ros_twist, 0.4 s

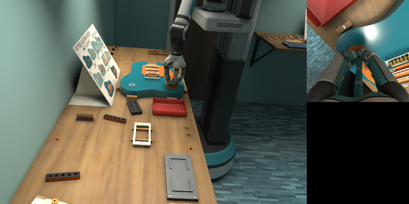R 361 481 64, 0 0 -100, 1 -100 0, 8, tips 0 -12 148, 10 -6 149, 11 7 148, -3 11 146, -10 2 145. Base. Camera 600 1633 600, -11 -87 -49, -99 9 7

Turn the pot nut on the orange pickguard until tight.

twist: {linear: {x: 0.002, y: 0.000, z: 0.000}, angular: {x: -0.01, y: 0.00, z: 1.96}}
gripper: {position: 0.019}
thumb: {thumb_x: 0.000, thumb_y: -0.018, thumb_z: -0.001}
index: {index_x: 0.022, index_y: -0.001, index_z: -0.004}
middle: {middle_x: 0.001, middle_y: 0.020, middle_z: -0.001}
ring: {ring_x: -0.017, ring_y: 0.012, ring_z: 0.005}
little: {little_x: -0.021, little_y: -0.015, little_z: 0.004}
cmd_vel: {linear: {x: 0.000, y: 0.000}, angular: {z: 0.000}}
